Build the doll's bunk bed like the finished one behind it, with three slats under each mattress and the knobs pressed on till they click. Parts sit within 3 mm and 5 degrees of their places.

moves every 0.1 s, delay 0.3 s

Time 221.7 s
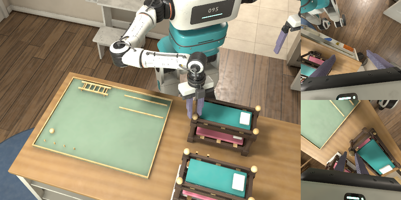C553 R548755428506598484594500535033e476704464 L657728498500600500595500531128e682657568

R443506503498513500500
R444509503498513500500e463502535
R444511503499512500500e467500536
R444511503499512501500
R445512503499512501500
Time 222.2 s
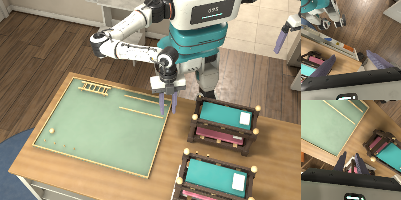C553 R518754429503598479599499513036e455705478 L657728498500600500595500531128e682657568

R445512504498512500500
R444513503498513500500
R444514503499513501500
R445515503499512501500
R445515503498512501500
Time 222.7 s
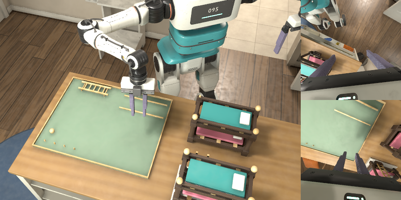C553 R488760431498597476599499490036e439705498 L657728498500600500595500531128e682657568

R445514504498512501500
R445515504498512501500
R445516503498512501500e495499521
R445516503499512501500e496502517
R446516503499512501500
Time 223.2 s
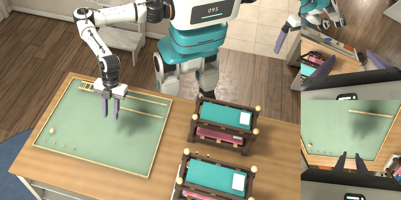C553 R458768432492596475594499467036e432704516 L657728498500600500595500531128e682657568

R446517504498512501500
R446518504498512502500
R446518504498512502500
R446519504499512502500
R446519504499512502500
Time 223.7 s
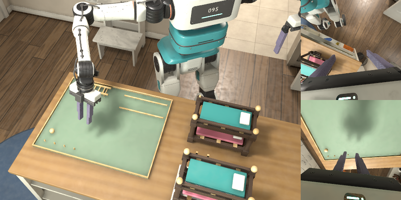C553 R428778434485596475585499447036e430703524 L657728498500600500595500531128e682657568

R447520503498512501500
R449520503498512501500
R456519503499510502500
R466517502499507502500
R479512501499504501500
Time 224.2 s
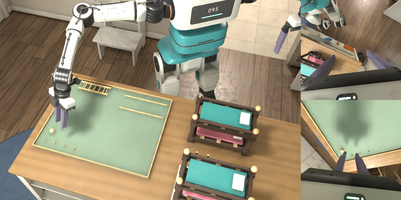C553 R399788436478595477570499429036e431703522 L657728498500600500595500531128e682657568

R490508501500502501500
hold
hold
hold
hold
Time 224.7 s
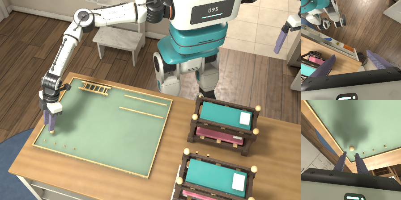C553 R385795437474594478563500423036e432705515 L657728498500600500595500531128e682657568

hold
R501509500
R501518500
R500521499
R500518500
R500513500
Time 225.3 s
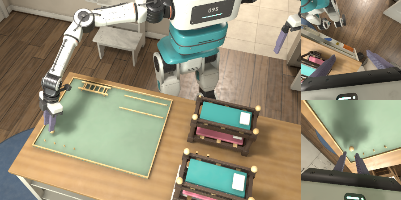C553 R386796437473594479563500423036e432705515 L657728498500600500595500531128e682657568

R500508501
R500504499
R500503500
hold
hold
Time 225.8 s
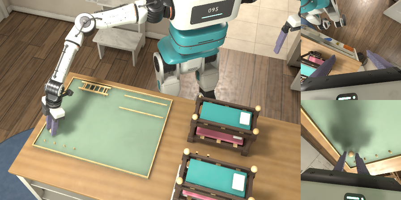C553 R386805437473594479563500422036e434707511 L657728498500600500595500531128e682657568

R500499500500500500474
hold
R500500500
hold
hold
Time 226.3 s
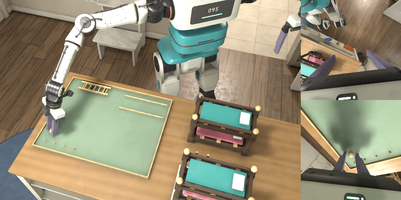C553 R386805437473594479563500423035e434707510 L657728498500600500595500531128e682657568

hold
R500486500
R503473500
R518468502500496499500
R535470503500491500500e492493532
R545475504500489500500e494496532
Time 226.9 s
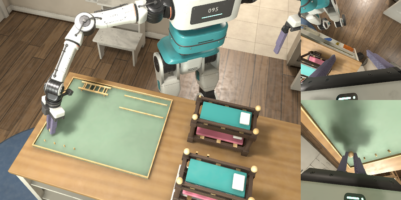C553 R386802437473594479563500423022e433707512 L657728498500600500595500531128e682657568

R551480504500488500500
R553483504500487499500
R554485505501487499500
R554486505501487499500
R555486505500487499500
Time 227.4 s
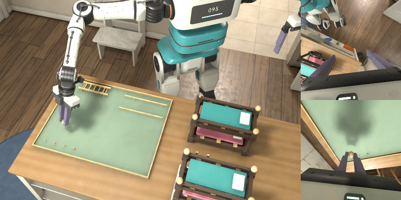C553 R407787439477594474576500435022e430703527 L657728498500600500595500531128e682657568

R555486505500486499500
R555486505501487499500e500501503
R554486505501487499500e500505498
R555487505500486499500
R555487505500486499500
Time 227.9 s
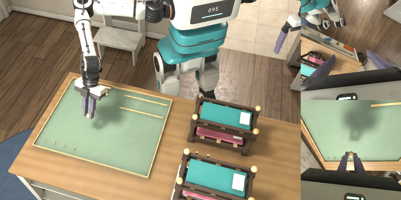C553 R436779442484594469590500456022e430700534 L657728498500600500595500531128e682657568

R555487506501487500500
R554487505501487500500
R554487505500487499500
R555487505500487499500
R555487505500487500500
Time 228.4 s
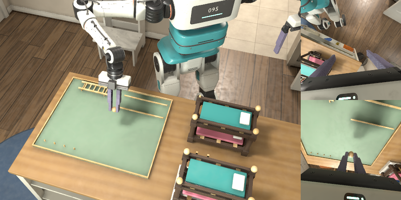C553 R466771445492594467598501479022e430701531 L657728498500600500595500531128e682657568

R555488505500486500500
R555488506500486499500
R555488506501487499500
R555488505501487500500
R555489505500487500500
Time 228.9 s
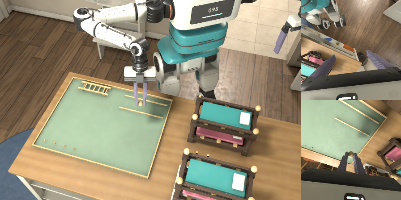C553 R496765448501594465600501504022e432703515 L657728498500600500595500531128e682657568

R555490506500487499500e528500454 Le500501500
R555489506500486499500e531497456
R554489506500486500500e537497456
R555491506500487500500e541498458
R554492506500487499500e543496464 Le500499500
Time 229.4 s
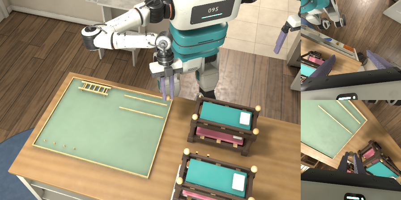C553 R526758451509594467596500528022e445706489 L657729498500600500595500531128e682657568

R547494506500488499500
R538497505500491499500
R526499503500494499500
R515501501500496499500
R507502500
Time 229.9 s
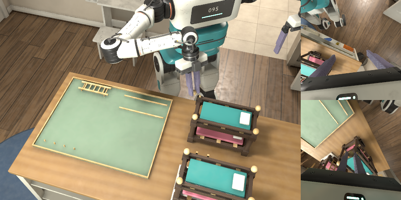C553 R553754455516594471587500550022e467704469 L657729498500600500595500531128e682657568

R503502500500499500500
hold
hold
hold
hold
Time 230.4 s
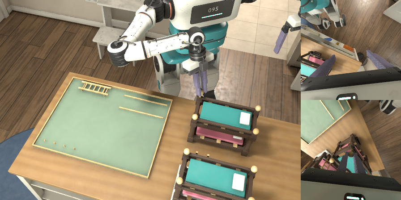C553 R559755455518594472584500555022e474705465 L657728498500600500595500531128e682657568

hold
R500501500
R499504500
R499506500
R500505500
R500504500
R500505500
R500506500
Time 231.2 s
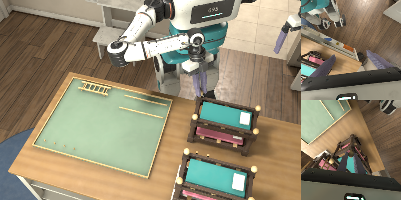C553 R559756455519594472584500554022e473705465 L657728498500600500595500531128e682657568

R500506500
R500505500
R500505500
R500505500
R500506500
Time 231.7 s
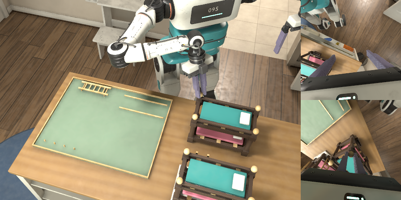C553 R559759455518594472584500555022e473707465 L657728498500600500595500531128e682657568

R500508500
R499509500
R500500500500500500500
hold
R500499499
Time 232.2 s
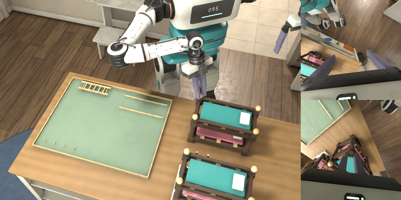C553 R559760455519594471584500554022e473708466 L657728498500600500595500531128e682657568

hold
R500499500500500500500
hold
R500499500500500500511
hold
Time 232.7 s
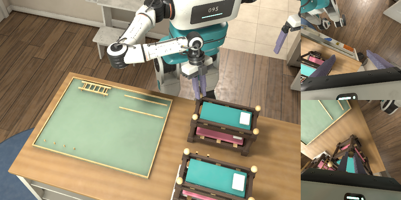C553 R559761455519594471584500554022e473708466 L657728498500600500595500531128e682657568

hold
hold
hold
hold
hold
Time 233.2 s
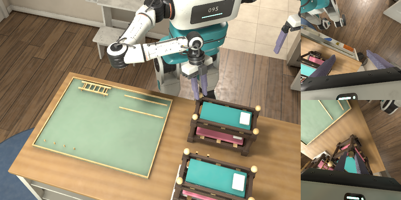C553 R559760455519594471584500554033e473708466 L657728498500600500595500531128e682657568

hold
R498487501501500501500
R493476503502499502500
R475480511506495505500
R456492519511492508531
R446502523513491509500
R445509524514491510500
R445512524513491511500
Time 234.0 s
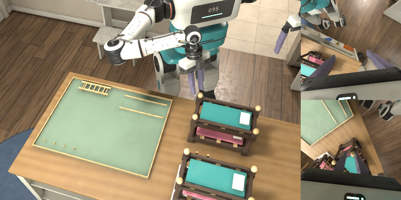C553 R552753458515596478581501558033e470704467 L657729498500600500595500531128e682657568

R445513523512491512500
R445515523512491513500
R446516522512491513500
R446516522511491513500
R446516522511491513500
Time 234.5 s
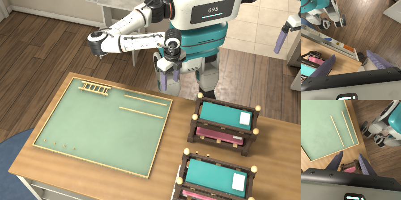C553 R525757469500600500571500570064e452705480 L657728498500600500595500531128e682657568

R446517521510491513500
R447517520509491513500
R447518519508491514500
R447518519508491514500
R448519519508492514500
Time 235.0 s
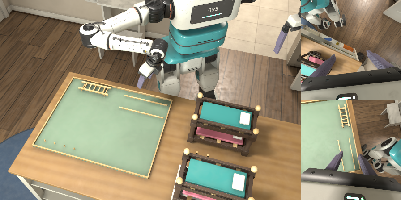C553 R493767482473594519557500582064e442707494 L657728498500600500595500531128e682657568

R449520518507492514500
R450521517506491514500
R450522517506491514500
R452525516505492513500
R455526515504492513500
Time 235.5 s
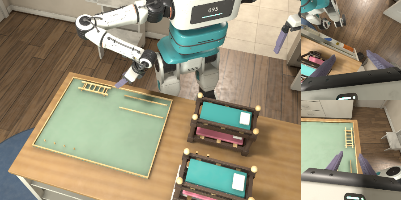C553 R467776491449582526544500590064e435706506 L657728498500600500595500531128e682657568

R463525512503493511500
R472522509502495508500
R484516505501497504500
R493509502501499502500
R497504501
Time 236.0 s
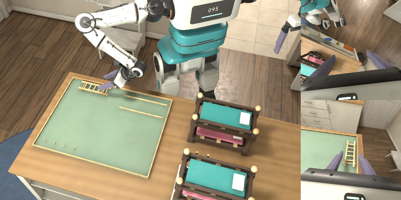C553 R440791500426564523530500595064e434706511 L657728498500600500595500531128e682657568

hold
hold
hold
hold
R500507498
R499513497
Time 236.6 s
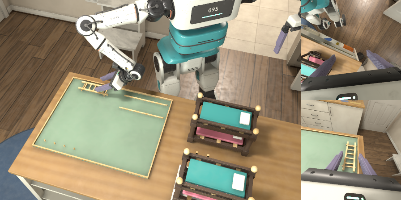C553 R437794501424561523528500596064e434707510 L657728498500600500595500531128e682657568

R499515498
R500513500
R500510500
R500507500
R499504498
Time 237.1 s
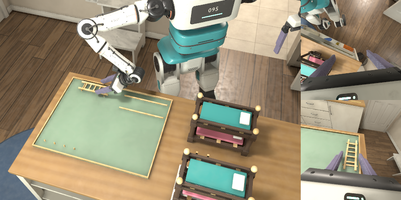C553 R437800500424561523528500596064e435710507 L657728498500600500595500531128e682657568

R499502497
R500504497
R500507499
R500506500
hold
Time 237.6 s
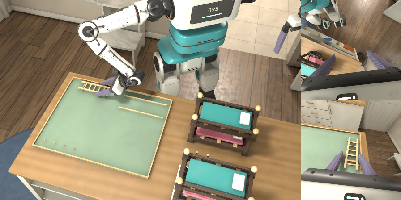C553 R437802500424561523528500596064e436711506 L657728498500600500595500531128e682657568

hold
R500500500500500500475
hold
hold
hold
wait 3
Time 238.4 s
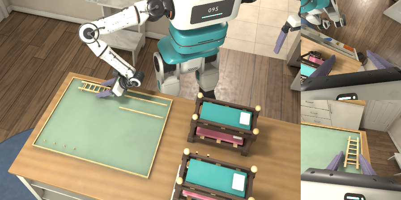C553 R437804499424561523528500596064e436713505 L657728498500600500595500531128e682657568

hold
R502490497
R507480492500502500500
R517479479499507500500
R527483468500511500500
R529486467500511500500
